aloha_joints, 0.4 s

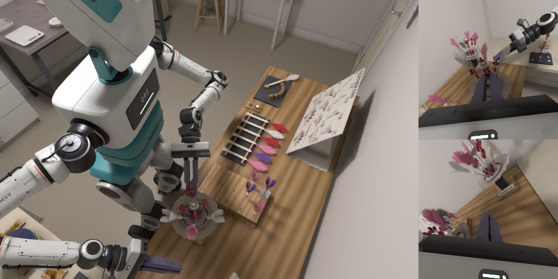R joints 79 118 -121 133 139 7 -12, 376 -398 136, 84 20 -50, -30 -59 -75, 4. L joints 53 19 -75 125 32 -51 26, 355 -183 220, 29 -85 -44, -95 -29 -6, 11. Torso joints 373. Base. Camera 516 -488 1006, -18 55 -82, 96 29 -1
[0.929, 0.331, -1.314, 2.174, 0.564, -0.894, 0.458, 0.09, 1.385, 2.062, -2.111, 2.325, 2.425, 0.129, -0.202, 0.03, 0.373, 0.000, 0.000, 0.000]

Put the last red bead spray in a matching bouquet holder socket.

[0.913, 0.332, -1.325, 2.155, 0.550, -0.873, 0.448, 0.07, 1.384, 2.062, -2.110, 2.325, 2.426, 0.130, -0.202, 0.05, 0.373, 0.000, 0.000, 0.000]
